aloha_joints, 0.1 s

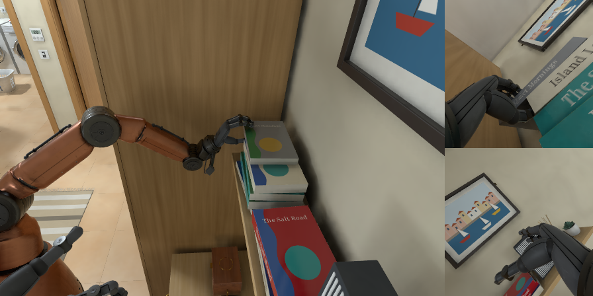R joints -21 -23 -9 132 10 -31 57, 436 -194 295, 75 63 17, 62 -77 12, 81, tips 13 -10 103, 18 89 104, 3 90 105, -11 90 102. L joints 11 46 -13 77 -26 -82 15, 703 329 115, 99 -10 6, 6 -1 -100, 37, tips 13 -16 104, 17 -65 105, 4 -67 105, -10 -65 102. Torso joints 407. Camera 551 -362 558, 8 81 -59, 100 -8 4
[0.198, 0.811, -0.233, 1.350, -0.455, -1.428, 0.256, 0.46, 0.013, -0.016, 0.104, 0.017, -0.065, 0.105, 0.004, -0.067, 0.105, -0.010, -0.065, 0.102, -0.363, -0.396, -0.159, 2.296, 0.176, -0.533, 0.990, 1.00, 0.013, -0.010, 0.103, 0.018, 0.089, 0.104, 0.003, 0.090, 0.105, -0.011, 0.090, 0.102, 0.407]

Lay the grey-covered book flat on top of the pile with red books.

[0.198, 0.842, -0.228, 1.292, -0.450, -1.399, 0.262, 0.36, 0.014, -0.024, 0.103, 0.017, -0.059, 0.105, 0.004, -0.063, 0.105, -0.010, -0.063, 0.102, -0.363, -0.397, -0.160, 2.296, 0.176, -0.533, 0.990, 1.00, 0.013, -0.010, 0.103, 0.018, 0.089, 0.104, 0.003, 0.090, 0.105, -0.011, 0.090, 0.102, 0.407]
